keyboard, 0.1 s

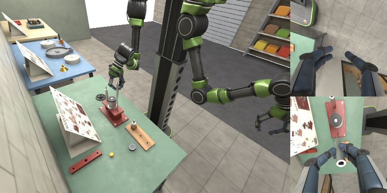R -134 535 689, 0 100 0, 76 0 65, 7, tips 0 -14 145, 12 8 147, -12 12 147. L 601 475 371, 0 100 0, 84 0 -55, 30, tips 0 24 146, 12 -23 147, -12 -23 147. Base. Camera 856, 6 65 75, 100 -9 0

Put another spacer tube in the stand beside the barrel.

R> x7
